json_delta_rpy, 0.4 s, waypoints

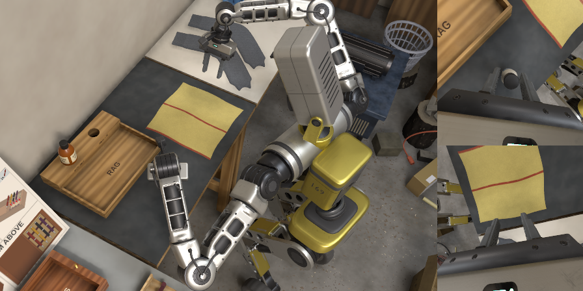R 460 -1 953, -8 28 -96, 96 27 0, 45. L 281 358 880, 29 -26 -92, -67 -74 0, 42. Base. Camera -266 809 2052, 37 -45 -82, -71 -70 6

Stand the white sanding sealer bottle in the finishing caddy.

{"left": {"position": {"x": 1.1, "y": -1.0, "z": -2.7}, "rotation": {"roll": 0.0, "pitch": -0.2, "yaw": 0.0}, "grip": 0.21}, "base": {"forward": -0.2, "left": -0.1, "turn_left": 0.0}}
